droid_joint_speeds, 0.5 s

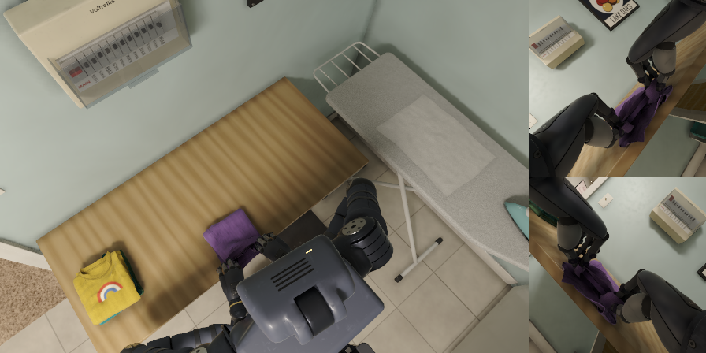R joints 30 39 -119 128 -67 -95 92, 286 -73 35, 65 7 -75, 71 29 64, 0, tips 13 41 124, 22 52 126, 3 52 126, -12 47 122, -28 49 110. L joints 35 36 -121 127 -63 -90 91, 292 41 36, 64 -15 -75, -67 38 -64, 0, tips 12 -41 124, 20 -49 125, 4 -52 127, -13 -47 122, -28 -49 109. Torso joints 742. Base. Camera 80 71 1266, 30 -24 -92, -62 -79 0

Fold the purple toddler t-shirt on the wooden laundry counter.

[-0.04, 0.00, 0.01, -0.01, -0.04, 0.00, -0.01, 1.00, 0.000, 0.000, 0.000, 0.000, 0.000, 0.000, 0.000, 0.000, 0.000, 0.000, 0.000, 0.000, 0.000, 0.000, 0.000, -0.02, 0.00, -0.01, -0.01, -0.04, -0.02, 0.00, 1.00, 0.000, 0.000, 0.000, 0.000, 0.000, 0.000, 0.000, 0.000, 0.000, 0.000, 0.000, 0.000, 0.000, 0.000, 0.000, -0.001, 0.000, 0.000, 0.000]
